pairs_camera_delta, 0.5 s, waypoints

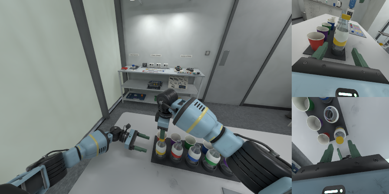R 92 189 515, 1 87 48, -33 46 -82, 47. L 3 288 598, 96 26 -10, -22 48 -85, 76. Base. Camera 646, 0 -87 -49

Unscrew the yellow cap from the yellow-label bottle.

R: position x=+1 y=+33 z=+21 | L: position x=+82 y=+17 z=-10 rotation rx=+0.0 ry=-0.2 rz=+0.4 grip=-4 | base forward=+0 left=+0 turn_left=+0.0
